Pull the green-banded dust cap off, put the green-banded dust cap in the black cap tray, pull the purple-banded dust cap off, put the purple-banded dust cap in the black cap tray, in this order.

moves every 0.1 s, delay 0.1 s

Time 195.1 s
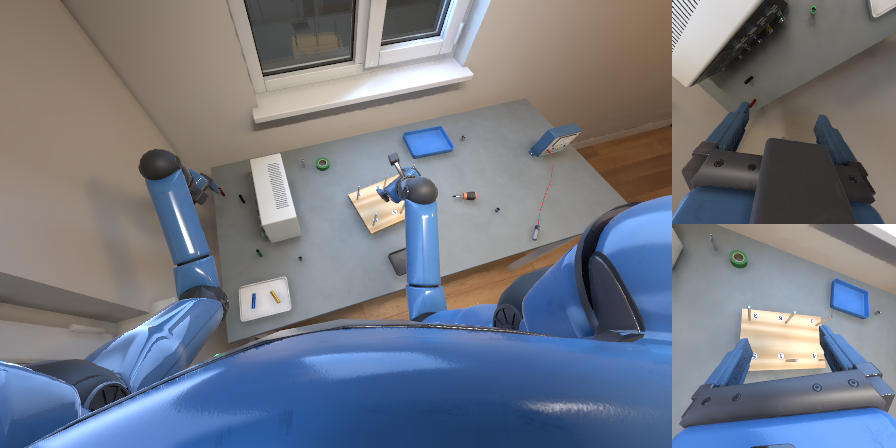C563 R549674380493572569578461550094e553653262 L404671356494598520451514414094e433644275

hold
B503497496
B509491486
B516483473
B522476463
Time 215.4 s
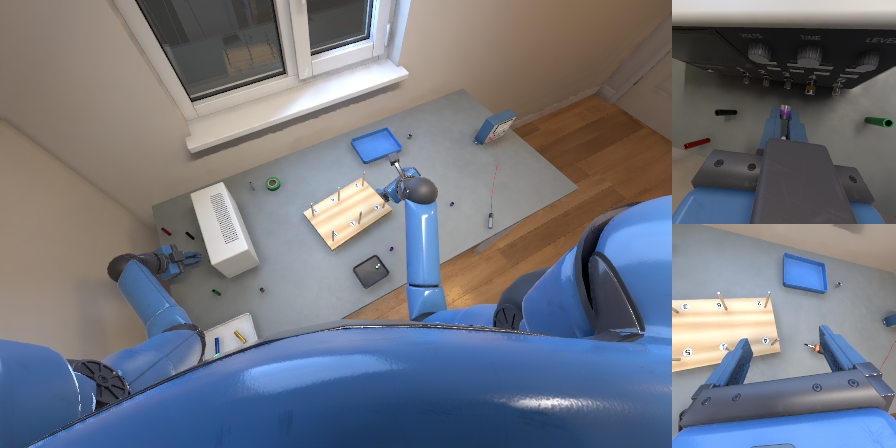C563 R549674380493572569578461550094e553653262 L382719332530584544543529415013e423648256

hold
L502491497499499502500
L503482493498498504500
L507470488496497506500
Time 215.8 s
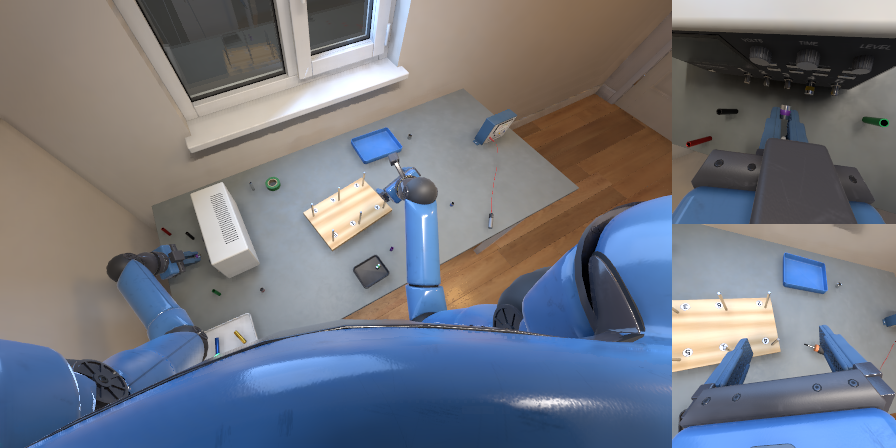C563 R549674380493572569578461550094e553653262 L382715330527586544544529415013e426650254

L511460483494495507500
L516456481494494508500
L522457481495494507500
L530461483495494506500
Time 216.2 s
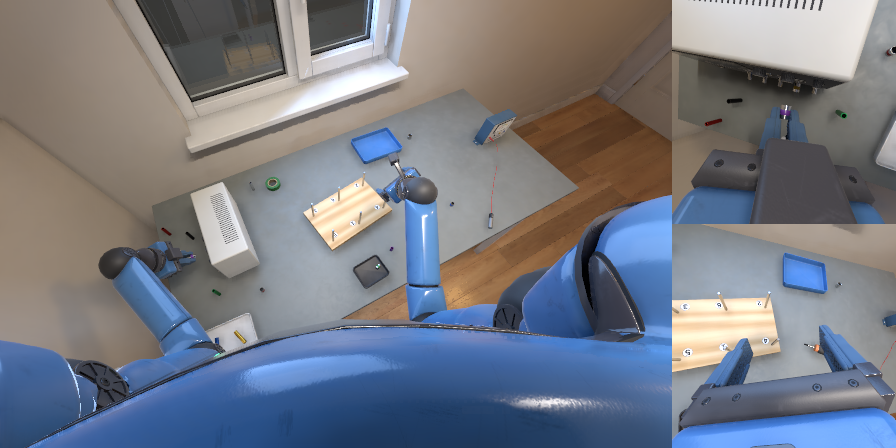C563 R549674380493572569578461549094e553653262 L389697323513592538548528417013e438653245

L537467487495494505500
L544477493496495503500
L550486498497495501500
L554496500497495499500
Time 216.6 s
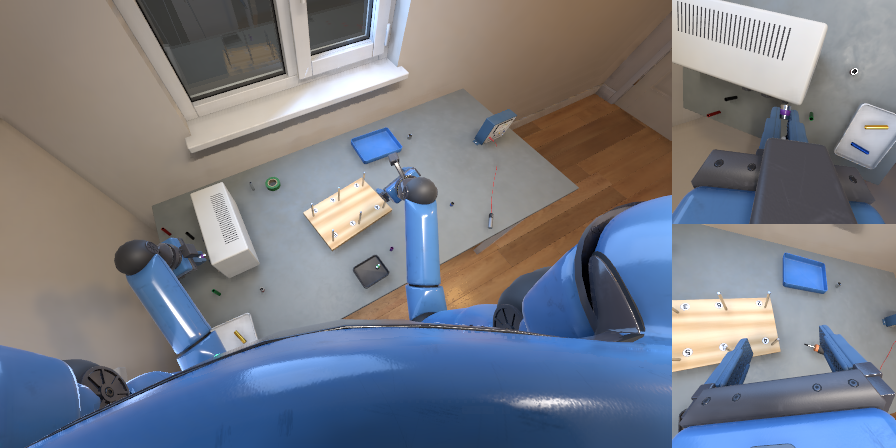C563 R549674380493572569578461549094e553653262 L407686319504594533553526420013e447654236

L555503502498496498500
L555508502499497498500
L554511502499497498500
L554514501499497497500
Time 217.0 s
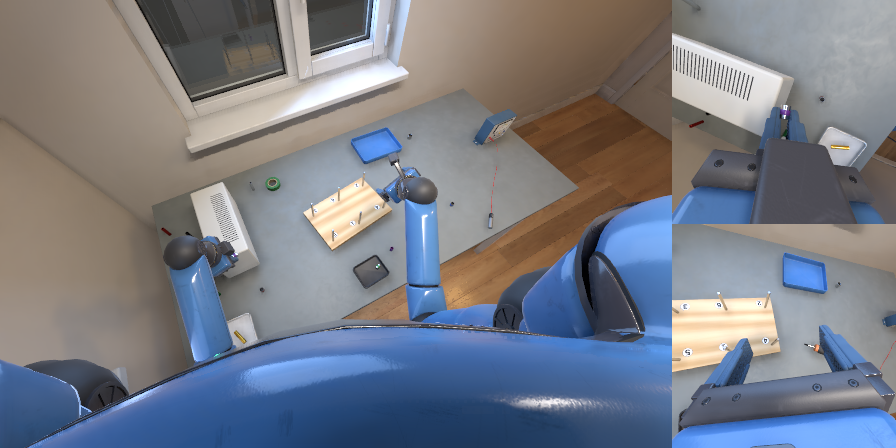C563 R549674380493572569578461549094e553653262 L431688319503595531559523422013e449653227

L554515500499498497500
L553517499500499496500
L553518499500499496500
L554519499499498495500
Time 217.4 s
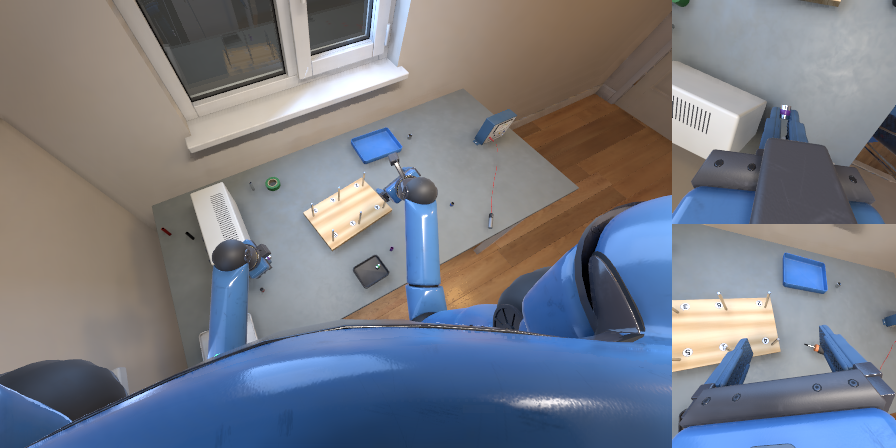C563 R549674380493572569578461549094e553653262 L454695319506595530562520424013e446653223

L554519499499499495500
L554518500499499494500
L554518500499499494500
L554517501499499494500
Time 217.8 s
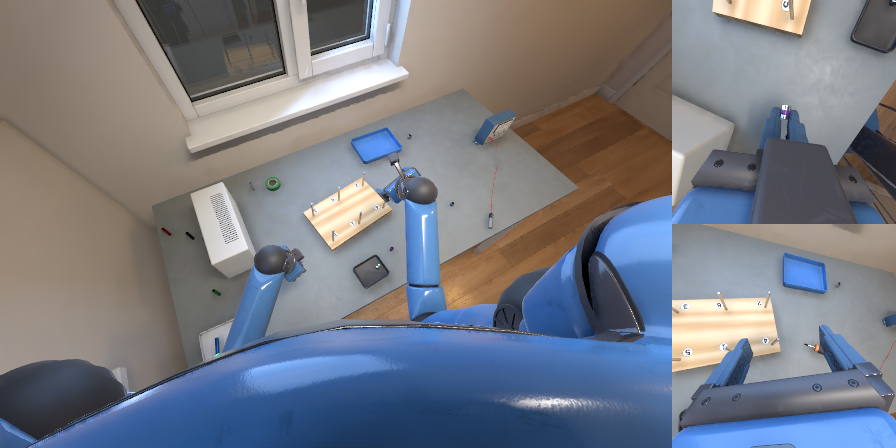C563 R549674380493572569578461549094e553653262 L478703319512595529565515425013e443653227

L555517501499499493500
L555516502498499493500
L554516502498499494500
L554516502498498495500
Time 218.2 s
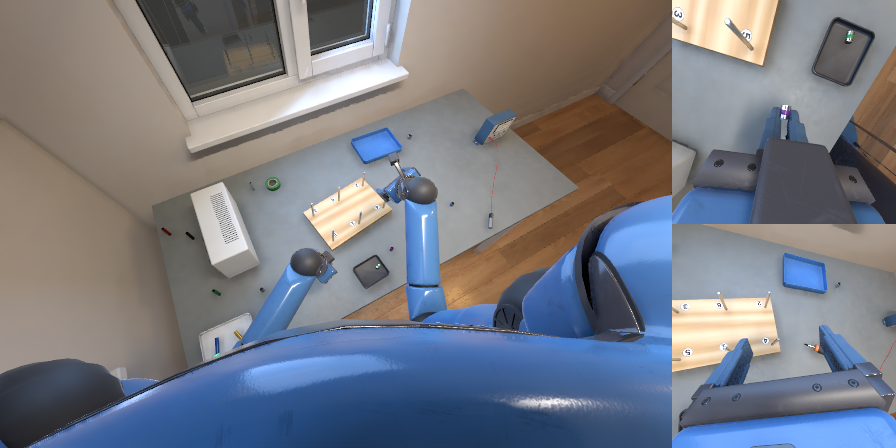C563 R549674380493572569578461549094e553653262 L501710319519594527567507426013e447654236

L554515502498498495500
L553515501499498495500
L550514501499498495500
L538510501
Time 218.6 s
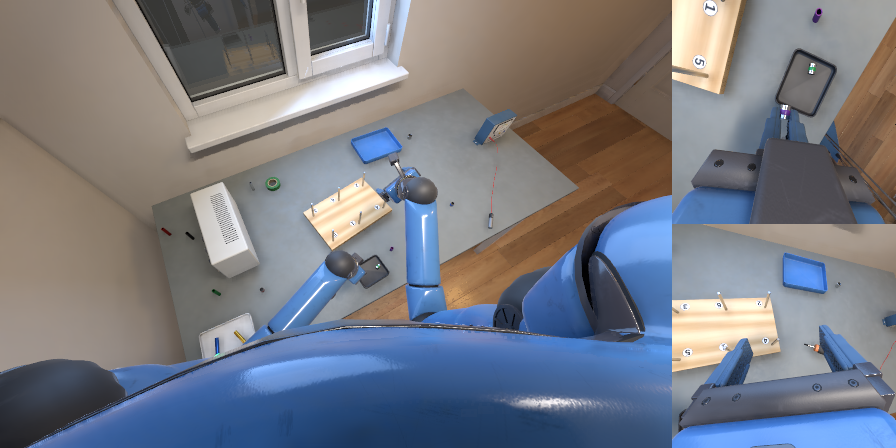C563 R549674380493572569578461549094e553653262 L524717320524593526570502429013e456653246

L525507501500500498500
L512504500500500498500
hold
hold
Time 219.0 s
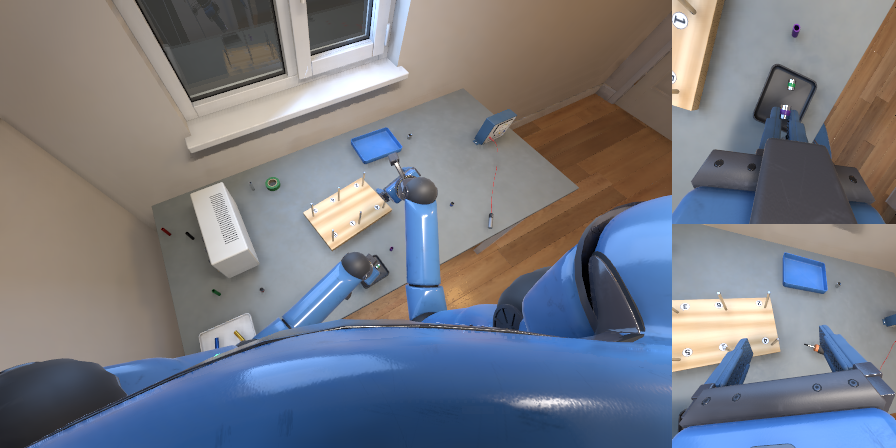C563 R548674380493572569578461549094e553653262 L530719320526593526571500429013e459652249

L500500500
hold
L502504501
L503512502
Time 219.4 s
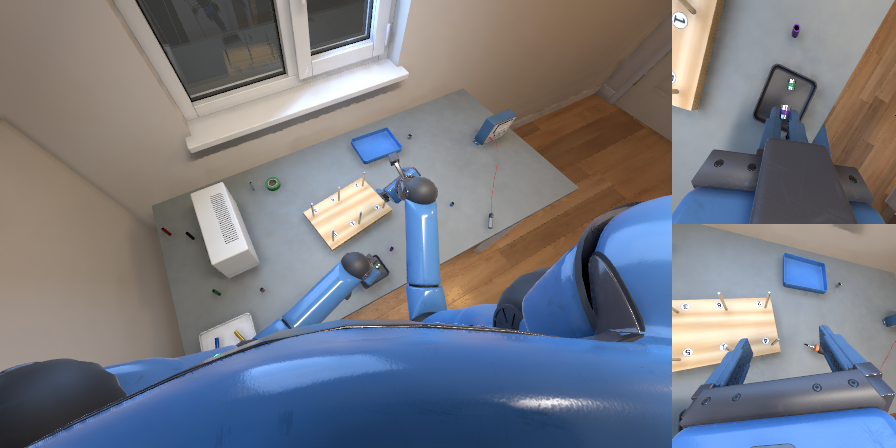C563 R549674380493572569578461549094e553653262 L531720320527593526571500429013e459652249

L503519503
L503524503
L503522503
L502518502
